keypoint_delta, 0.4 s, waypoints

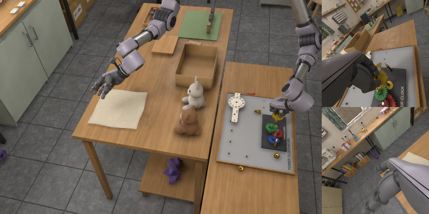R -338 951 956, -55 49 -68, -54 40 74, 96, tips 15 -12 123, 26 105 124, 5 106 125, -16 106 122, -40 102 103. L 506 1183 993, 2 100 1, 45 0 -89, 9, tips 14 -34 124, 22 -59 125, 5 -57 125, -12 -43 56, -28 -41 51. Base. Camera 1305, -5 74 67, 100 6 0

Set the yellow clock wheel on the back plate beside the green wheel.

R500500500t500500500 L500517499496499510504499494t502488496i500507498m500504499r500501500l500501500 B500500500
